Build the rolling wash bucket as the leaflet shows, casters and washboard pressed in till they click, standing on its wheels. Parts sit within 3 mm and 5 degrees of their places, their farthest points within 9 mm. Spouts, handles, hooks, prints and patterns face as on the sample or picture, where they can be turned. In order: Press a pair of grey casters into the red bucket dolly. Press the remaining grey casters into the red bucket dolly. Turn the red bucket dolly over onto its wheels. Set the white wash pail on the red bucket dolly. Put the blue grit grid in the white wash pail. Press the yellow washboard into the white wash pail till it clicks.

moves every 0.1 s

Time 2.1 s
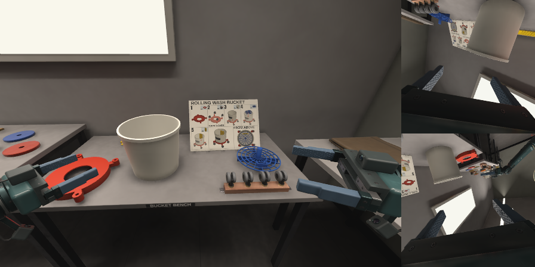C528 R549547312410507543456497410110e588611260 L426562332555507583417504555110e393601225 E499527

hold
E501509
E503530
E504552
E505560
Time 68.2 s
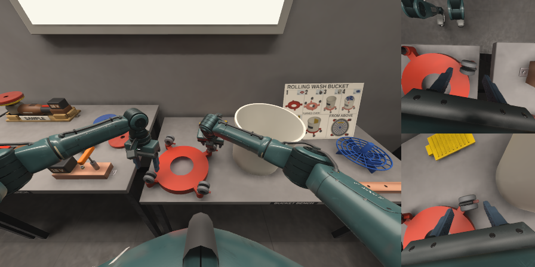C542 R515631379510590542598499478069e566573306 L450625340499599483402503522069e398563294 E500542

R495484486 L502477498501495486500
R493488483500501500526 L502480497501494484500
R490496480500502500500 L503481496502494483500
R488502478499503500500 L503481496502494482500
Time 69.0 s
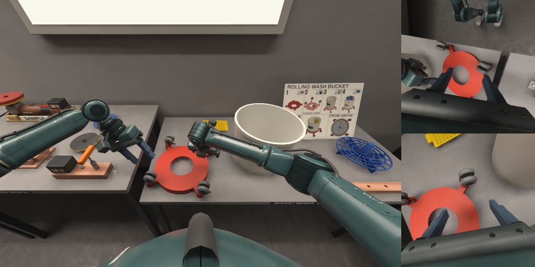C542 R506628361513590541596499472095e566578303 L452606337548587491413549506069e384562280 E500542

R485510474499503500500e493508496 L502480497502494482500
R486509474500503500500e493509495 L502480497501494483500
R487508476500503501500e493509495 L502481497501495484500
R488506480500503501500 L501484497501496486500
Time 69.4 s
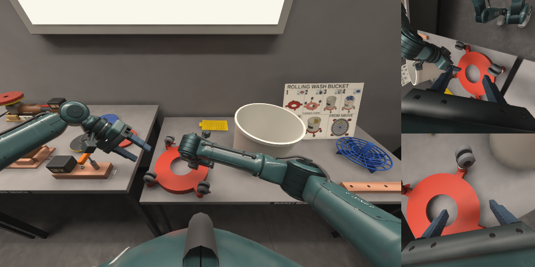C542 R500631351514590540595500468095e563581301 L453598336568573497427568501069e379561271 E500542

R492506486 L501489498500497490500
R495504491500502500500 L501493499500498494500
R498502496 L500496500500499497500
R499500498
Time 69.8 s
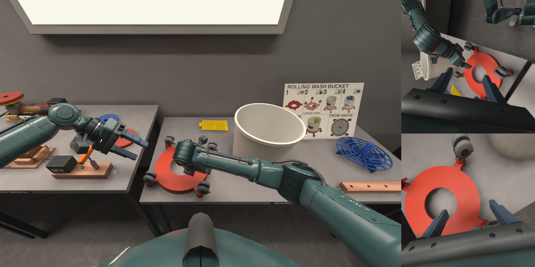C542 R498633347515590540594500465095e561583300 L453594335576565500435576499069e377561268 E500542

L500500500
hold
hold
hold
R501505502
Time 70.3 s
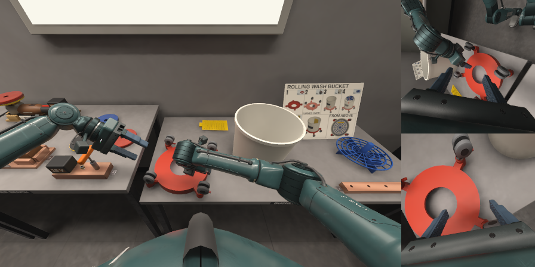C542 R498633346515591540594500465095e562583300 L453594335576565500435576498069e377561268 E500542

R502510505499499500500
R502516508
R503519509
R503521509
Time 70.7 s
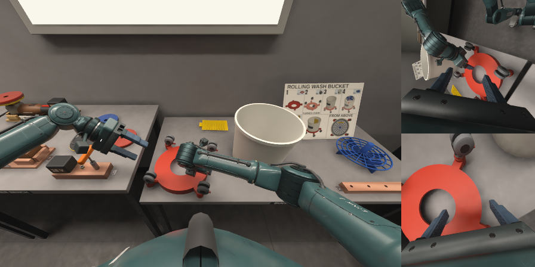C542 R499640350514591539594500466095e561584299 L453594335576565500435576498069e377561268 E500542

R503521509
R503520509
R503519509
R503518508
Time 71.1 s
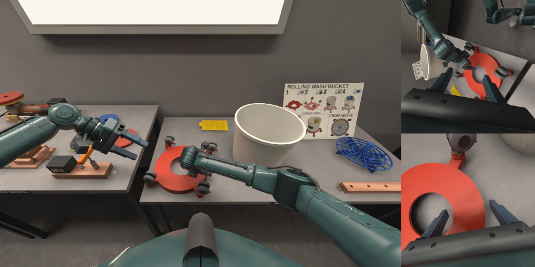C542 R500647353515591539594500466095e559586298 L453594335576565500435576498069e377561268 E500542

R502517507
R502513506e497500500
R501509504e498499501 Le499496500
R501504502
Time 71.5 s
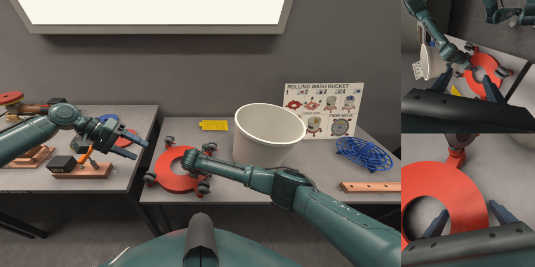C542 R501653356514591539594500466095e557586298 L453594335576565500435576498069e377560268 E500542

hold
hold
R500500500500500500460
R500500500500500500460
R500500500500500500460
